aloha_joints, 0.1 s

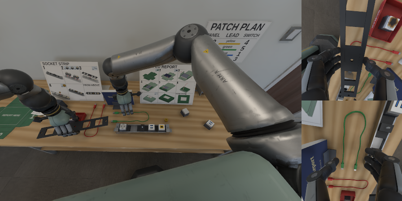R joints 107 -3 -116 81 -66 20 -7, 531 52 898, 0 -1 -100, -100 -3 0, 65, tips 0 -42 145, 23 41 146, 0 40 147, -23 40 147. L joints 121 61 -127 118 -75 8 -35, 451 338 920, 0 0 -100, 100 1 0, 53, tips 0 36 145, 23 -35 147, 0 -34 147, -23 -34 147. Torso joints 704. Base. Head -12 50. Camera 131 -13 1426, 62 -14 -77, -21 -98 0
[2.105, 1.057, -2.212, 2.068, -1.301, 0.144, -0.616, 0.42, 0.000, 0.036, 0.145, 0.023, -0.035, 0.147, 0.000, -0.034, 0.147, -0.023, -0.034, 0.147, 1.863, -0.047, -2.033, 1.420, -1.150, 0.353, -0.128, 0.51, 0.000, -0.042, 0.145, 0.023, 0.041, 0.146, 0.000, 0.040, 0.147, -0.023, 0.040, 0.147, 0.704, 0.000, 0.000, 0.000, -0.210, 0.874]

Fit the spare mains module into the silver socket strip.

[2.104, 1.057, -2.212, 2.066, -1.301, 0.144, -0.618, 0.30, 0.000, 0.023, 0.143, 0.023, -0.027, 0.146, 0.000, -0.027, 0.146, -0.023, -0.027, 0.146, 1.862, -0.049, -2.034, 1.417, -1.151, 0.354, -0.129, 0.52, 0.000, -0.042, 0.145, 0.023, 0.041, 0.146, 0.000, 0.041, 0.147, -0.023, 0.041, 0.147, 0.704, -0.014, -0.056, -0.019, -0.210, 0.874]
